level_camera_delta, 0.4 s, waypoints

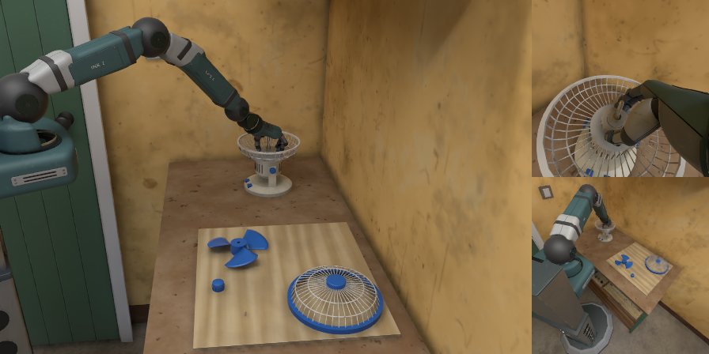R 13 630 1559, -6 89 46, 99 0 13, 47, tips 14 16 125, 24 78 126, 6 79 125. Base. Camera 777, 0 43 90, 100 -1 0

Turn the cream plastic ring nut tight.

R500502502469464490506t500497500i500504500m500503500 B500500500
